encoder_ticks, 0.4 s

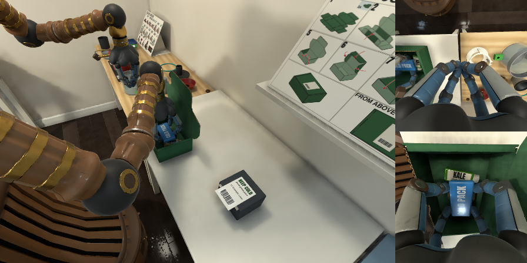R joints 25 31 -84 97 27 -98 107, 540 57 58, 8 -1 -100, 71 -70 6, 75, tips 0 -48 178, 48 2 177, 2 46 177, -47 -2 178. L joints 87 46 -103 127 47 -106 -5, 475 323 177, 0 0 -100, -71 70 0, 1, tips 0 11 180, 11 0 181, -1 -10 181, -12 0 181. Torso joints 511. Base. Camera 367 -547 651, 36 62 -70, 88 -47 3
2332,2402,1095,3156,2356,936,3271,75,0,-48,178,48,2,177,2,46,177,-47,-2,178,3033,2573,871,3492,2581,837,1986,1,0,11,180,11,0,181,-1,-10,181,-12,0,181,511,0,0,2048

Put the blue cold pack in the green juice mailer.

2339,2400,1088,3151,2351,949,3269,59,0,-37,174,33,-12,172,-11,33,173,-33,11,173,3032,2573,873,3491,2582,837,1986,0,0,5,177,1,1,176,0,-1,177,-3,0,176,511,0,0,2048
